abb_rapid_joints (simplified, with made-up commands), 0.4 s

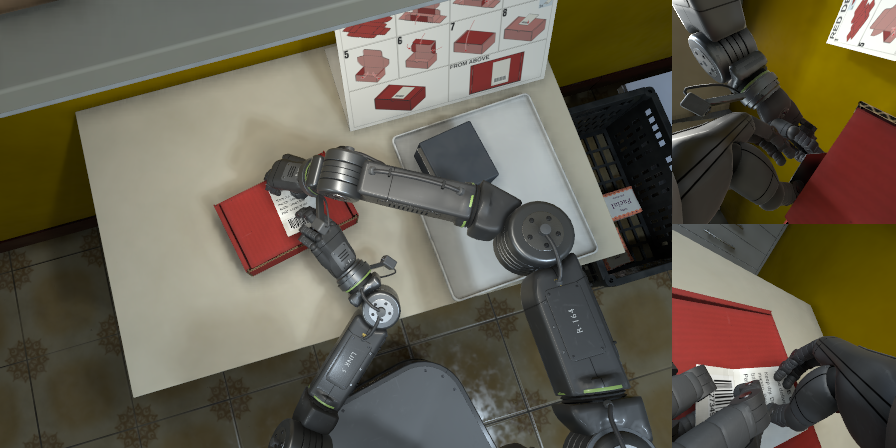R joints 85 20 -87 68 80 -51 8, 650 -15 87, 0 1 -100, 75 67 1, 24, tips 12 21 104, 20 58 105, 5 58 105, -8 34 56, -18 33 50. L joints 29 -2 -56 90 -72 -73 61, 585 -18 100, 82 38 -44, -50 8 -86, 25, tips 13 -19 104, 20 -56 105, 5 -57 105, -8 -34 55, -18 -33 50. Torso joints 599. Base. Camera 376 30 1052, 18 -10 -98, -46 -89 0
T_ROB_R: MoveAbsJ [84.6,19.9,-87.4,68.1,80.2,-51.5,8.2], v10, fine, tool0;
T_ROB_R: g_MoveTo 24.3;
T_ROB_R: Set_thumb [12.0,21.1,104.4];
T_ROB_R: Set_index [19.9,58.1,105.5];
T_ROB_R: Set_middle [5.3,57.8,105.1];
T_ROB_R: Set_ring [-8.3,34.0,55.5];
T_ROB_R: Set_little [-18.2,33.1,50.0];
T_ROB_L: MoveAbsJ [29.1,-1.6,-55.9,89.6,-71.5,-72.6,60.7], v10, fine, tool0;
T_ROB_L: g_MoveTo 25.2;
T_ROB_L: Set_thumb [13.1,-18.7,103.9];
T_ROB_L: Set_index [20.1,-56.0,105.4];
T_ROB_L: Set_middle [5.4,-56.9,105.3];
T_ROB_L: Set_ring [-8.0,-34.0,55.0];
T_ROB_L: Set_little [-17.9,-32.7,50.0];
Set_torso [599.2];
Set_base [0.0,0.0,0.0];

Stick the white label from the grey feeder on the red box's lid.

T_ROB_R: MoveAbsJ [84.3,19.7,-87.6,67.4,80.5,-51.6,7.7], v10, fine, tool0;
T_ROB_R: g_MoveTo 27.8;
T_ROB_R: Set_thumb [13.0,20.0,104.4];
T_ROB_R: Set_index [20.6,59.2,105.9];
T_ROB_R: Set_middle [5.3,61.8,107.0];
T_ROB_R: Set_ring [-8.4,34.3,55.6];
T_ROB_R: Set_little [-18.1,33.1,50.0];
T_ROB_L: MoveAbsJ [25.6,0.7,-53.3,99.6,-70.7,-72.0,53.6], v100, fine, tool0;
T_ROB_L: g_MoveTo 29.7;
T_ROB_L: Set_thumb [11.3,-16.3,104.8];
T_ROB_L: Set_index [20.2,-56.2,105.5];
T_ROB_L: Set_ring [-8.1,-34.0,54.9];
T_ROB_L: Set_little [-17.8,-32.7,50.1];
